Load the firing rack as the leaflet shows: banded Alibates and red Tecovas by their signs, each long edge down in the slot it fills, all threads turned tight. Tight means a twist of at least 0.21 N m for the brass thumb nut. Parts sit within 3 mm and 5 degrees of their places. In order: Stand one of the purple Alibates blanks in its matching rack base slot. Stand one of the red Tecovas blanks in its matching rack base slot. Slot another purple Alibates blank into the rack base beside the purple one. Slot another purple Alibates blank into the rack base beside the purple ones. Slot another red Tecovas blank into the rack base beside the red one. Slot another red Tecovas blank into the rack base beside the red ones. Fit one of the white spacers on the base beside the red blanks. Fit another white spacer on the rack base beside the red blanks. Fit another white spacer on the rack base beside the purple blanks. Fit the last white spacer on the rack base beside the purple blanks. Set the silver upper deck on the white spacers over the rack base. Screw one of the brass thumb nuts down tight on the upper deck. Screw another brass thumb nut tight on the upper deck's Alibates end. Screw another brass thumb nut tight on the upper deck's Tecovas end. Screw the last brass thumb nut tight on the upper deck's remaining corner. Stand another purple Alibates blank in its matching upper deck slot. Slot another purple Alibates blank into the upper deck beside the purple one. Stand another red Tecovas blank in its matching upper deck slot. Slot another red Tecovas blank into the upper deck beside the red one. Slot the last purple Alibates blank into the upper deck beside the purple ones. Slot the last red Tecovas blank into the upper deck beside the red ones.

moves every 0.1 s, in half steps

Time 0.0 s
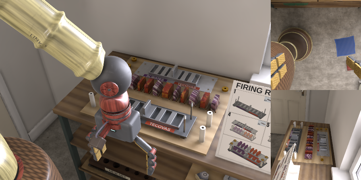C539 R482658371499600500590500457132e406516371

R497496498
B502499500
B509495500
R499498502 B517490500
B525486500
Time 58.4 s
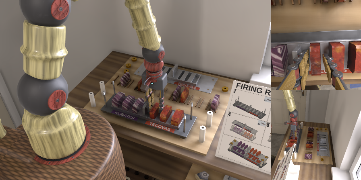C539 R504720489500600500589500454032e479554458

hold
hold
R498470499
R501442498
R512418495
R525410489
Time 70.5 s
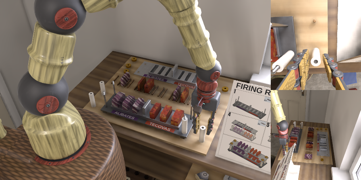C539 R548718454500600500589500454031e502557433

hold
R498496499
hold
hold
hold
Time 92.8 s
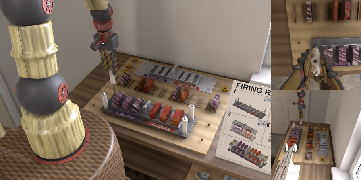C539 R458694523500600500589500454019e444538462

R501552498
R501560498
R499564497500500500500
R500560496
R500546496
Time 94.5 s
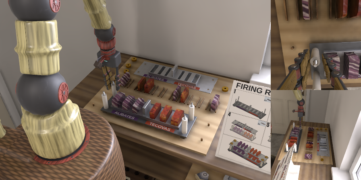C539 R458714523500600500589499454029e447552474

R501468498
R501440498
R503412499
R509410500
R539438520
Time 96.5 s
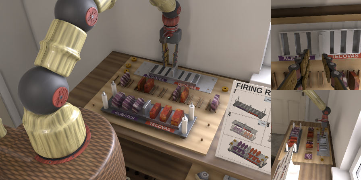C539 R527712560498600499589501454029e483581487

R531504515
hold
hold
hold
hold
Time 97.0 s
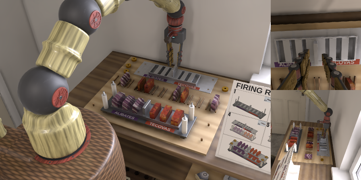C539 R531713563499600500589501454029e485584488

R501498498
R500498500
hold
hold
R499496497
hold
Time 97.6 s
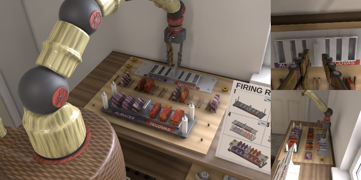C539 R531714563499600500589501454029e485585488

hold
R499522497
R499546497
R497556496
R501542498501500498500
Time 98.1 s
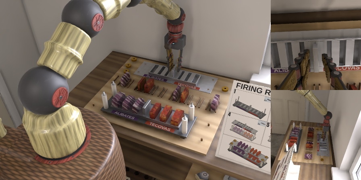C539 R531723563499600499589501454029e486591490

R499528497
R497516496
R499504497
hold
R499496497500500500471
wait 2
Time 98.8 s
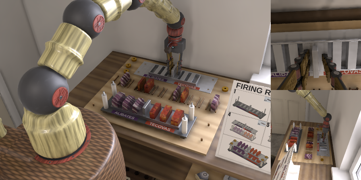C539 R531727563500600500589500454029e486594490

hold
hold
hold
hold
hold
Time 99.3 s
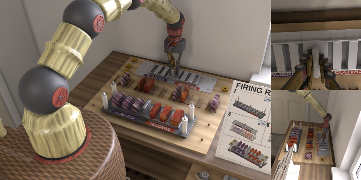C539 R531727563500600500589500454011e486594490

hold
hold
hold
hold
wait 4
R497468496
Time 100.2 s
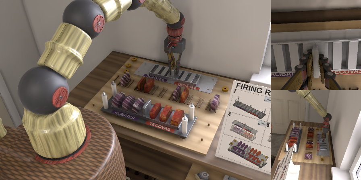C539 R531727563500600500589500454011e486594490

R497440494
R492410482
R482396462
R471408442
R465428432
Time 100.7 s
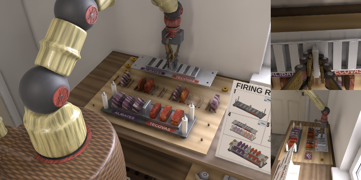C539 R527709555500600500589500454011e482574483

R460450425
R460456425
R459460422
R458462419
R456464415
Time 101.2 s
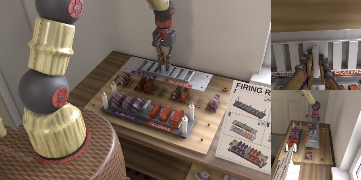C539 R516700534500600500589500454011e476555471

R457464416
R457464416
R458466419
R457466418
R457468416
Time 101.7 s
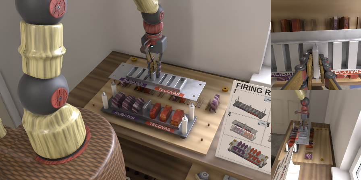C539 R505693513500600500589500454011e468541457

R457474414
R459484417
R465502432
R475516451
R489512475
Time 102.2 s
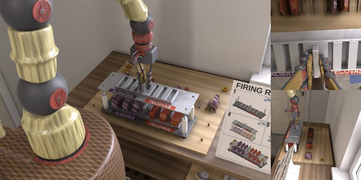C539 R495693494500600500589500454011e463535447

R498500492
hold
hold
R497496496
R497506498
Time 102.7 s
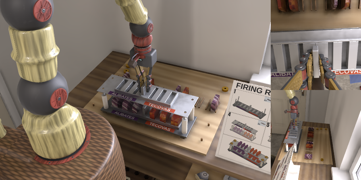C539 R495695493500600500589500454011e463536448

R498510499
R500508500
R499506497
R499502497
R499496497
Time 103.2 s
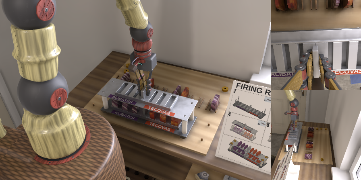C539 R494700493500600500589500454011e465539450

hold
hold
R499500497
R499508497
R499508497
R501502498
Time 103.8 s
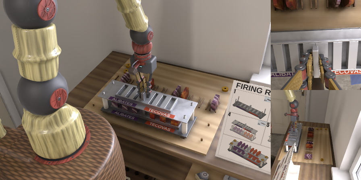C539 R494702493500600500589500454011e466541452

hold
hold
R498498499500500500514
hold
hold
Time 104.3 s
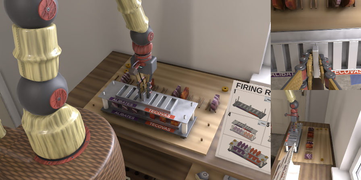C539 R495703493500600500589500454011e467541452

hold
hold
hold
hold
hold
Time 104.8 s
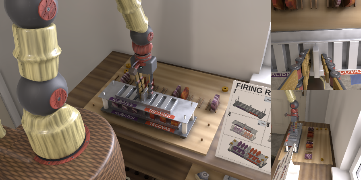C539 R494703493500600499589500454025e467541452

R499470497
R499440497
R499412502
R496410511500500500515
R490446547
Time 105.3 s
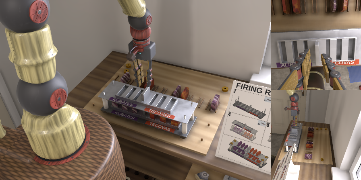C539 R494686495500600500589500454025e460532444

R480494581
R476526599
R476534599
R475532594
R474530591
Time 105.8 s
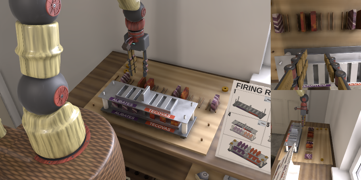C539 R488693521500600498589499454040e460541460

R476530592
R476532592
R477534595
R478534596
R478532593
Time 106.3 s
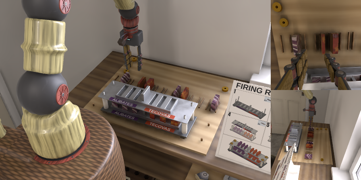C539 R482703546500600498589499454040e458555478

R478530593
R478532593
R477532595
R478534593
R478532593
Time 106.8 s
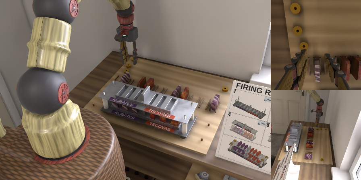C539 R475713572500600498589499454040e455572493

R478534593
R478534588
R485542563
R492542535
R499526511
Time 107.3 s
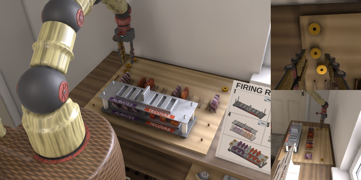C539 R471724589500600498589499454040e453593504

R502504501
hold
hold
hold
hold
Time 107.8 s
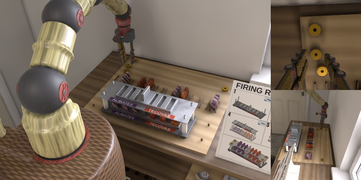C539 R471724589500600499589500454040e453594504

R502498497
R502498497
hold
hold
hold
R501510498
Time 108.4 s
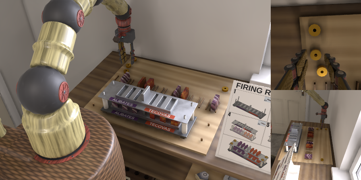C539 R471724590500600499589500454040e453594504

R501524498
R500530496
R501520498
R500510496
R500502496
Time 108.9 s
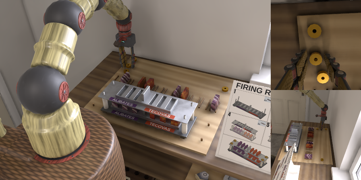C539 R471731590500600499589500454040e453599505

hold
R501498498
R501498498500500500460
hold
hold
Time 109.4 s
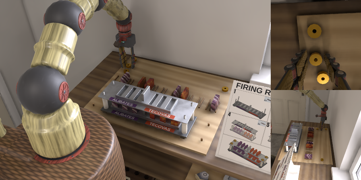C539 R471731590500600499589500454040e453600505

hold
hold
hold
hold
hold
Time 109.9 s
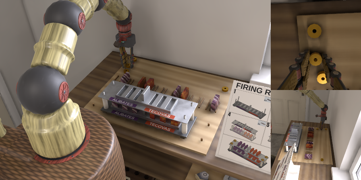C539 R471731590500600499589500454027e453600505

hold
hold
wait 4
R500494496
hold
hold
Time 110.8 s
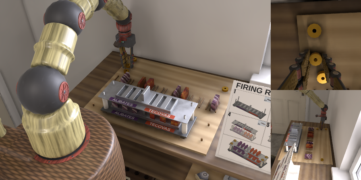C539 R471731589500600499589500454027e453600505

hold
R500466496
R498438492500494500500
R495418476502476501500
R491422456500458500500
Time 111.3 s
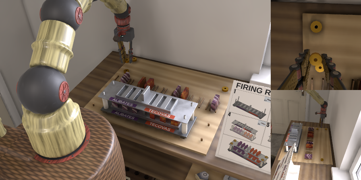C539 R470720586500600500594500465027e453590503

R487434442500442500500
R483452436498432499500
R482468430497426501500
R482474430497424501500
R481478427500424500500
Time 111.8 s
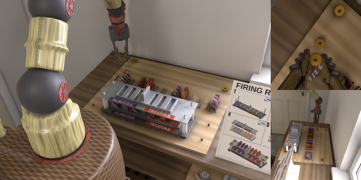C539 R466709569500600500596500528027e450570493

R482478426500424500500
R482478426498424499500
R481478427497424501500
R481480427497422501500
R481478427500422500500
